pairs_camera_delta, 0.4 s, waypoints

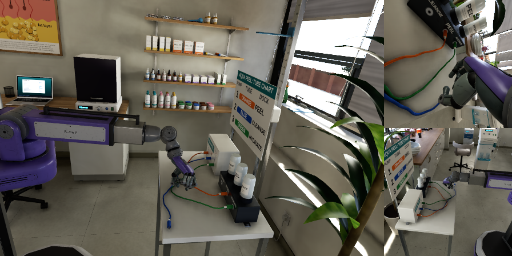R -43 252 946, -26 97 -3, 91 23 -34, 10, tips 17 27 104, 17 69 105, 7 36 87, -8 32 78, -18 32 70. Base. Camera 1523, 9 -93 -37

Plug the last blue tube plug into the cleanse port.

position x=-39 y=+64 z=-118 rotation rx=-15.9 ry=-23.3 rz=-5.2 grip=-1 thumb thumb_x=+0 thumb_y=+0 thumb_z=+0 index index_x=+0 index_y=+0 index_z=+0 middle middle_x=+0 middle_y=+0 middle_z=+0 ring ring_x=+0 ring_y=+0 ring_z=+0 little little_x=+0 little_y=+0 little_z=+0
